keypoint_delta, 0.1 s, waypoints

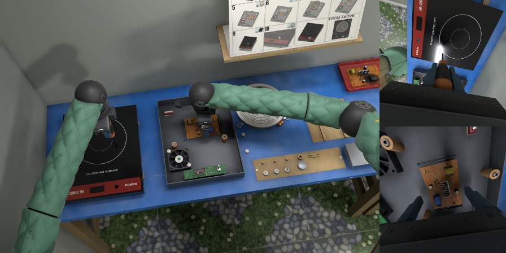R -13 1361 723, 0 100 1, -15 -1 99, 102. L -323 1169 603, 0 100 0, -14 0 99, 29. Base. Camera 1415, -4 89 46, 100 5 0

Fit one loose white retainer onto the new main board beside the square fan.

R527483485493499533505501462 L498500500508500472500500529 B500500500
